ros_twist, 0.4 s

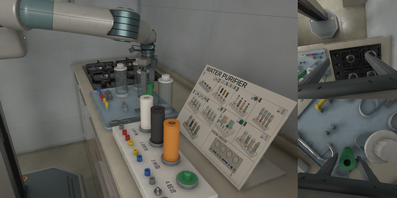R 652 -150 99, 0 0 -100, 77 64 0, 68. L 381 415 451, 0 0 -100, 0 100 0, 128. Base. Camera 239 -1180 532, 34 85 -40, 93 -38 -1

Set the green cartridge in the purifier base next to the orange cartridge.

right_twist: {linear: {x: 0.002, y: 0.000, z: -0.002}, angular: {x: 0.00, y: 0.00, z: 0.00}}
right_gripper: {position: 0.042}
left_twist: {linear: {x: 0.000, y: 0.000, z: 0.000}, angular: {x: 0.00, y: 0.00, z: 0.00}}
left_gripper: {position: 0.128}
cmd_vel: {linear: {x: 0.000, y: 0.000}, angular: {z: 0.000}}
